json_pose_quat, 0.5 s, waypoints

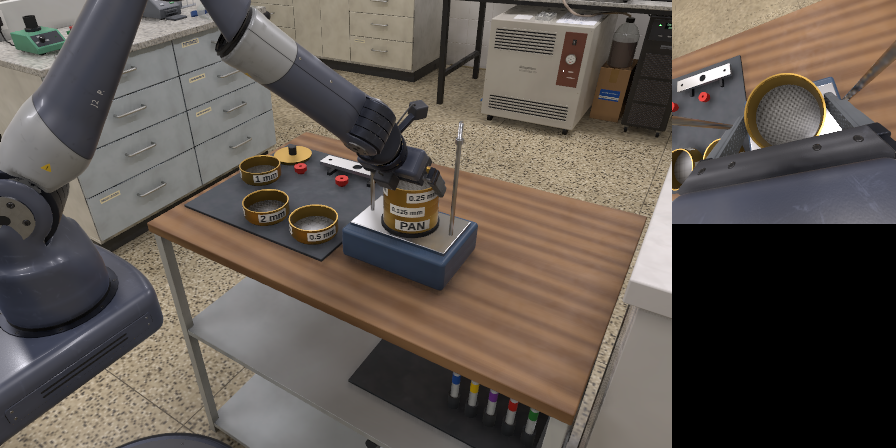R 592 -287 169, 68 3 -73, 3 -100 -1, 110. Base. Camera -146 -687 628, 66 52 -55, 59 -80 -4
{"arm": {"position": [0.592, -0.287, 0.169], "rotation": [0.010, -0.931, -0.012, -0.364], "gripper": 0.110}, "base": [0.000, 0.000, 0.000]}

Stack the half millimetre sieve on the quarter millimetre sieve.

{"arm": {"position": [0.526, -0.257, 0.202], "rotation": [0.011, -0.931, -0.015, -0.365]}}
